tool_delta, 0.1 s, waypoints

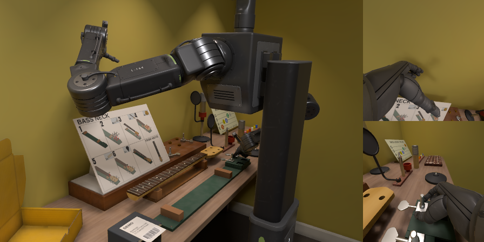R 305 536 1437, -48 76 43, 67 0 74, 13, tips 14 22 104, 13 57 105, 5 38 53, -8 36 47, -18 35 42. L -292 56 1135, 41 46 79, 91 -23 -35, 81, tips 13 10 103, 18 -89 104, 3 -89 105, -11 -90 102, -24 -88 86. Base. Camera 525, 1 24 97, 100 -3 0

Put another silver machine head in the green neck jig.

R498501503500499501487t502520494i503481494m500500500r500500500l501499501 L500500501 B500500500
